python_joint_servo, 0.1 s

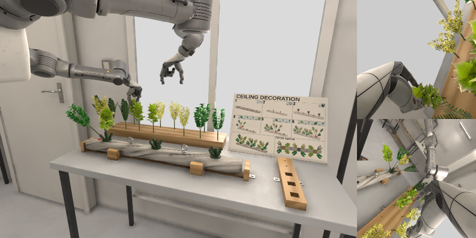R joints 72 53 -64 73 119 -68 -84, 740 -226 287, 25 8 -97, -29 96 0, 51, tips 11 5 134, 17 97 135, 7 47 80, -11 44 71. L joints 61 20 -66 63 28 -59 36, 825 73 149, 12 29 -95, -92 38 0, 15, tips 15 -26 134, 17 -69 136, 7 -47 80, -11 -44 71. Torso joints 887. Base. Camera -230 -679 397, 88 38 -27, 39 -92 0
right.servo_j([1.262, 0.927, -1.115, 1.281, 2.086, -1.192, -1.472])
right.gripper.move(0.051)
right.move_thumb(0.011, 0.005, 0.134)
right.move_index(0.017, 0.097, 0.135)
right.move_middle(0.007, 0.047, 0.080)
right.move_ring(-0.011, 0.044, 0.071)
left.servo_j([1.070, 0.357, -1.148, 1.100, 0.493, -1.024, 0.635])
left.gripper.move(0.015)
left.move_thumb(0.015, -0.026, 0.134)
left.move_index(0.017, -0.069, 0.136)
left.move_middle(0.007, -0.047, 0.080)
left.move_ring(-0.011, -0.044, 0.071)
torso.move(0.887)
base.move(0.000, 0.000, 0.000)

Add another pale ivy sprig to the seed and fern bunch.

right.move_thumb(0.011, 0.004, 0.134)
left.gripper.move(0.011)
left.move_thumb(0.015, -0.029, 0.134)
left.move_index(0.017, -0.065, 0.135)
left.move_ring(-0.011, -0.044, 0.070)
